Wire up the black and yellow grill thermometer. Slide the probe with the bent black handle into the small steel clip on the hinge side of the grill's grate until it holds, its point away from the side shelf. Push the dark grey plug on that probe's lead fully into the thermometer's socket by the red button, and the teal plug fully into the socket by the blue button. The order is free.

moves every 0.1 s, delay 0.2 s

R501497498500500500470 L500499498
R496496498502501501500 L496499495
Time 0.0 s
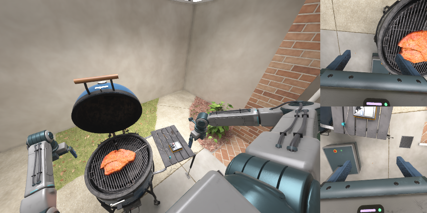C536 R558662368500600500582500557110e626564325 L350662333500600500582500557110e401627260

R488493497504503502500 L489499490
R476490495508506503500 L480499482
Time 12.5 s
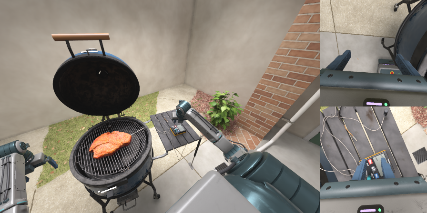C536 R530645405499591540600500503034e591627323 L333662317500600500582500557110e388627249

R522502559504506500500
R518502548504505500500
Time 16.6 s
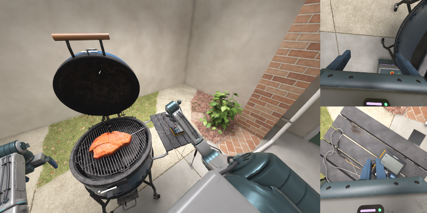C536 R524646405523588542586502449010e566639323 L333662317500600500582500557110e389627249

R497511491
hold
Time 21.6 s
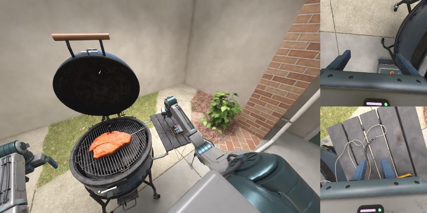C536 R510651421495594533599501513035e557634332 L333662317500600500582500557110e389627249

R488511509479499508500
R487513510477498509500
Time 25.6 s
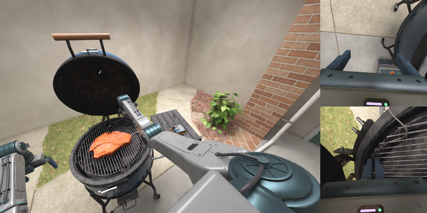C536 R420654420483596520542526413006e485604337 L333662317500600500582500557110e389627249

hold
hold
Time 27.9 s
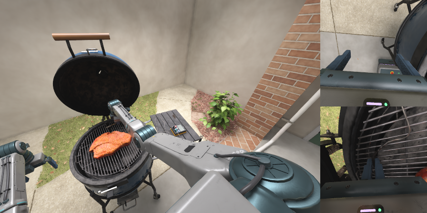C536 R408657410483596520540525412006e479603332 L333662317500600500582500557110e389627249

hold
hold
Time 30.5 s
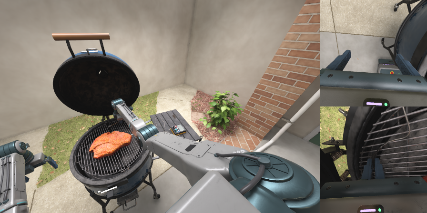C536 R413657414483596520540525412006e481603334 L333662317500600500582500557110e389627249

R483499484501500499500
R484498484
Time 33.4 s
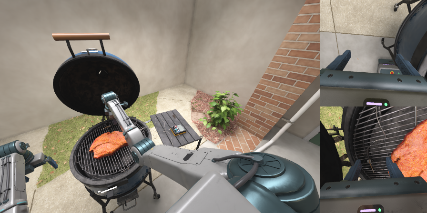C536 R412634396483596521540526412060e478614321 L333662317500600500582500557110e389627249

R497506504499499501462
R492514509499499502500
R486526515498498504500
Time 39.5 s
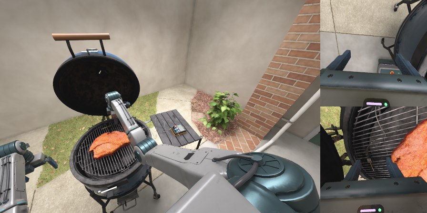C536 R413634397478596518538525411060e480615323 L333662317500600500582500557110e389627249

done
